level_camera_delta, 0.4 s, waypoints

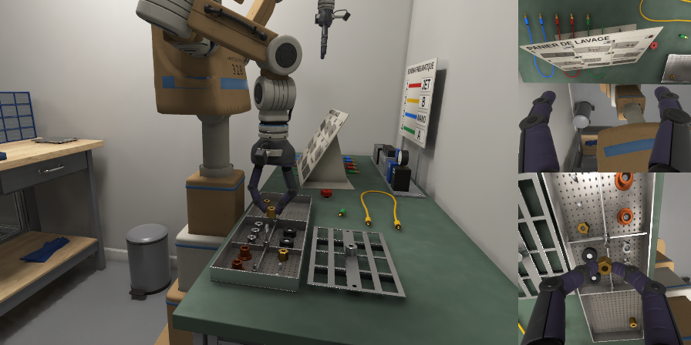R 29 239 629, 0 100 1, -93 0 37, 13, tips 0 -15 146, 0 15 146. L 238 -138 1245, 0 100 0, -16 0 -99, 126, tips 0 75 146, 0 -74 147. Base. Camera 1218, 0 25 97, 100 -1 0

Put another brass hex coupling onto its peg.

R506510408499523500487t500509496i500486494 L500500500500500500500 B500500500
